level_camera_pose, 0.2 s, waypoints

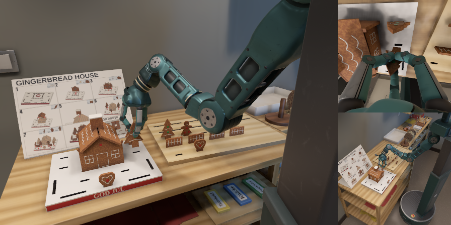R -128 346 725, -13 98 -13, 98 11 -15, 4, tips 0 -9 151, 7 4 151, -12 7 153. Base. Camera 448, -1 36 93, 100 2 0
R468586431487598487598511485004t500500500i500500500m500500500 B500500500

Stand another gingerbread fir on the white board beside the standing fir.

R468589431486598487598512485000t500507496i488493493m518490490
